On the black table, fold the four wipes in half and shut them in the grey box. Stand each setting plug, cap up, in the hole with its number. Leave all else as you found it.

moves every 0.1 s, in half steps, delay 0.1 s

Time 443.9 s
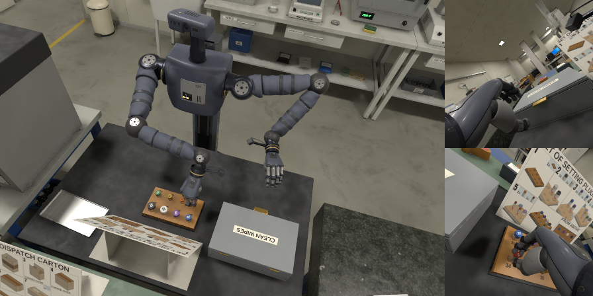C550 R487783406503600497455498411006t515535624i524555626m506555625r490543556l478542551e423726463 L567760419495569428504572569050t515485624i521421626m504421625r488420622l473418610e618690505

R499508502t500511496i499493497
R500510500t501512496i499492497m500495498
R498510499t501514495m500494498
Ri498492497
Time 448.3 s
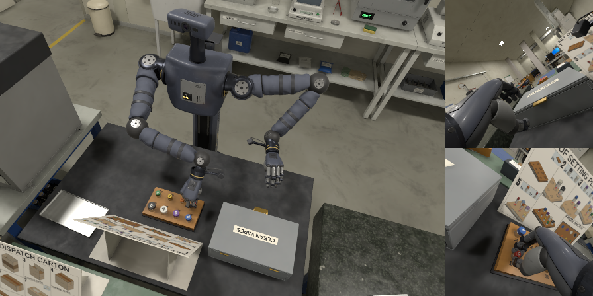C550 R487787406503600497455498411006t515535624i525556626m505556625r490543556l478542551e423728463 L567760419495569428504572569050t515485624i521421626m504421625r488420622l473418610e617689505

Rt500496500i500504500m500504500
Rt500494500i500511499m501510500r500500503l500500503
Rt500496501i499509499m501508500r500499504l500499503
Ri499505500r500498507l501498506
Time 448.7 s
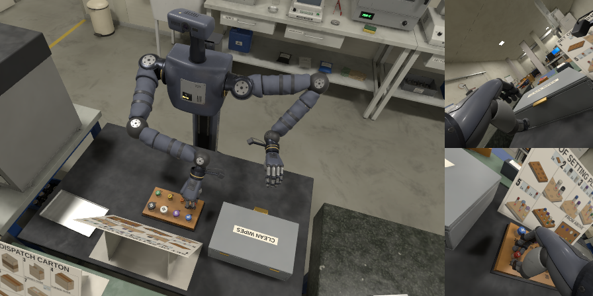C550 R487787406503600497455498411019t515529624i525564625m506563625r490542558l478541553e423728463 L567760419495569428504572569050t515485624i521421626m504421625r488420622l473418610e617689505

Rm500501500r500499504l500498504
R500498500r499501503l500500503
R500490500r500500502l500500502
R500480500r500500502
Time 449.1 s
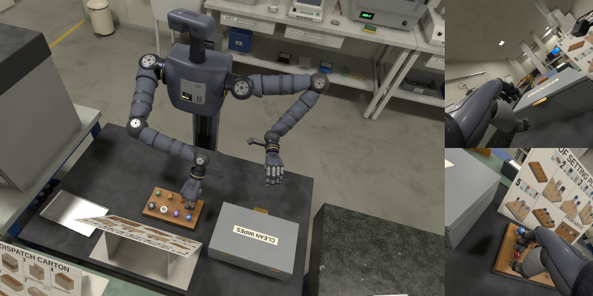C550 R487787406503600497455498411023t515528624i524566626m506566625r490542563l478540557e423728463 L567760419495569428504572569050t515485624i521421626m504421625r488420622l473418610e617689505

R498474499502500504500
R498470499508500507500r500499501l501500501
R500472500r500499501
R498476499
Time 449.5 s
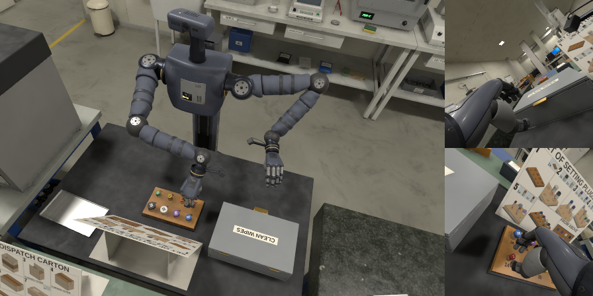C550 R486781406500600500455500411023t515528624i524566626m506566625r490541565l479539559e424725462 L567760419495569428504572569050t515485624i521421626m504421625r488420622l473418610e617689505

R497484501r500500501
R497492501
hold
hold
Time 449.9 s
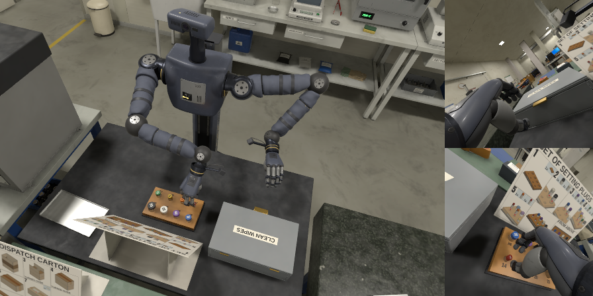C550 R486778406500600500455500411023t515528624i524566626m506566625r490540566l479539559e424722462 L567760419495569428504572569050t515485624i521421626m504421625r488420622l473418610e617689505

hold
R500500500t515506500i501512501m500505502r500499501
Rt539523492i502537497m501524505r499500517l500499506
Rt549542477i502560484m500556498r496527548l496506528
Rt535555461i501557476m499568484r492579546l488539544
Rt503556456i500536478m498557474r493597515l476573525
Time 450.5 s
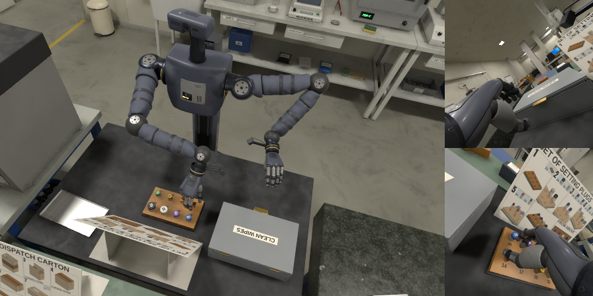C550 R486778406500600500455500411035t553548618i526603623m507593630r489541589l481540570e424722462 L567760419495569428504572569050t515485624i521421626m504421625r488420622l473418610e617689505

Rt493535470i500517486r496575483l485575496
Rt489516488i500505496m499511491r501524488l495541486
Rt496501501i496491509m499497503r501504497l501509493
Rt496487510i491460525m499457521r501475514l500495504
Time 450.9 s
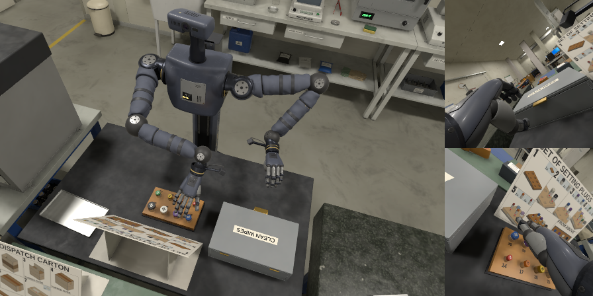C550 R486778406500600500455500411029t561601574i527641600m505650605r483639604l459617591e424722462 L567760419495569428504572569050t515485624i521421626m504421625r488420622l473418610e617689505

Rt489472513i491429526m500411505r503432510l507460513
Rt478460508i496423512m502407467r506409475l516428492
Rt468458496i499451501m502442449r506433450l516433465
Rt476471493r503473456l519469457
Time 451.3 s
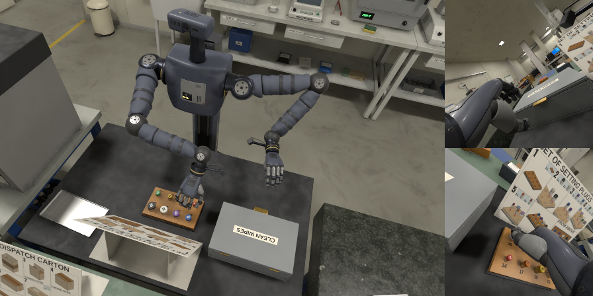C550 R486778406500600500455500411000t547577588i517573629m504561611r487567613l459570603e424722462 L567760419495569428504572569050t515485624i521421626m504421625r488420622l473418610e617689505

Ri500496499l506495475
Rt494495497i500496499r500499493l501500493
Rt498498499i500497499r500500496l500500498
R502506504t498498499i500497499
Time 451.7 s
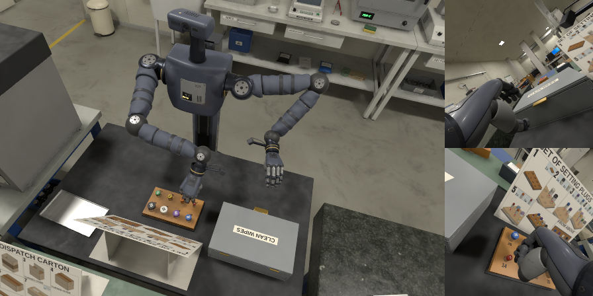C550 R486778406500600500455500411000t524547581i517552626m506544575r490540569l478539561e424722462 L567760419495569428504572569050t515485624i521421626m504421625r488420622l473418610e617689505

R505512507t498498499i501497499
R503514506
R501512503t499499500e501514503
R500508500
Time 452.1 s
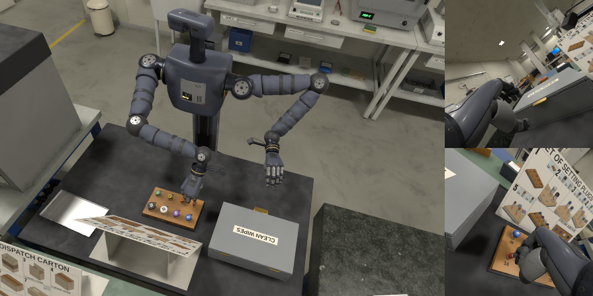C550 R487780407500600500455500411000t522545580i518547624m506544575r490540566l478539560e424724462 L567760419495569428504572569050t515485624i521421626m504421625r488420622l473418610e617689505

R498506499
hold
hold
hold
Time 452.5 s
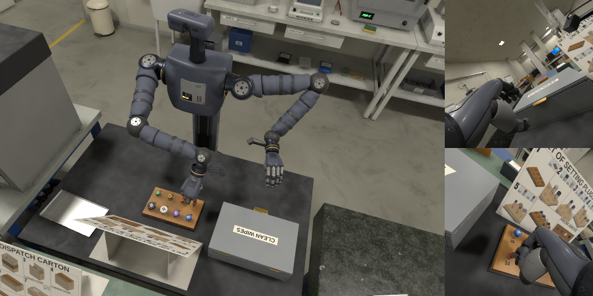C550 R487782407500600500455500411000t521544580i518546624m506544575r490540566l478539560e424725463 L567760419495569428504572569050t515485624i521421626m504421625r488420622l473418610e617689505

R497502498
R494504494
R496506495
R498506499
R499506502
